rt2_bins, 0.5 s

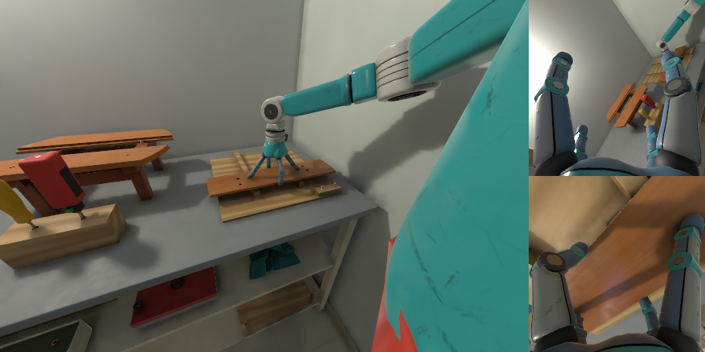R 458 -485 51, -1 1 -100, -87 50 1, 93, tips 0 -53 123, 90 0 114, 0 53 123, -89 0 115. L 450 347 578, 34 -94 -7, -94 -34 5, 126, tips 0 73 123, 73 0 123, 0 -73 123, -73 0 123. Base. Head -49 31. Camera 135 -67 366, 56 -64 -52, -75 -66 0

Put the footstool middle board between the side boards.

0 129 127 139 128 128 128 96 128 128 128 125 128 131 128 128 128 128 128 128 128 128 128 128 128 128 0 128 128 128 128 128 128 128 128 128 128 128 128 128 128 128 128 128
